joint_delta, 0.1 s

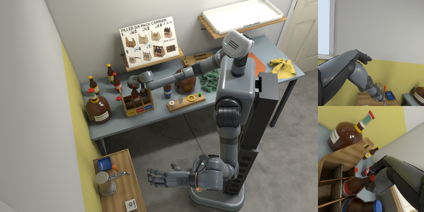R joints 33 25 -36 69 -4 -56 45, 720 -238 201, 15 -28 -95, 98 -5 17, 19, tips 17 28 123, 25 63 125, 6 63 125, -13 41 58. L joints -11 19 79 141 82 -87 31, 313 513 554, 70 -46 -55, -69 -64 -34, 96, tips 17 13 122, 29 -106 123, 6 -107 125, -18 -107 121. Torso joints 856. Base. Camera 153 973 1565, 19 -61 -77, -97 -24 -6

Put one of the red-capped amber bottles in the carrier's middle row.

R500501501505499497499485t503528490i499486495m500488494r500500499 L500499502500501500499500 B500500500
